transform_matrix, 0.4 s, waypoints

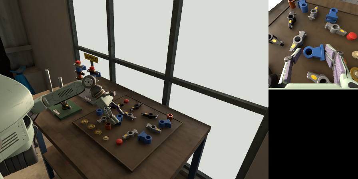R 690 -127 858, 4 -64 -77, -100 -6 0, 75. Base. Camera 0 -486 1443, 82 32 -47, 37 -93 2
matrix: 0.042 -0.998 0.037 0.690 -0.764 -0.056 -0.643 -0.127 0.644 -0.001 -0.765 0.858; gripper: 0.075
base: 0.000 0.000 0.000

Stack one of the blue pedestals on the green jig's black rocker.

matrix: 0.048 -0.998 0.043 0.690 -0.764 -0.065 -0.642 -0.127 0.644 -0.002 -0.765 0.858; gripper: 0.052
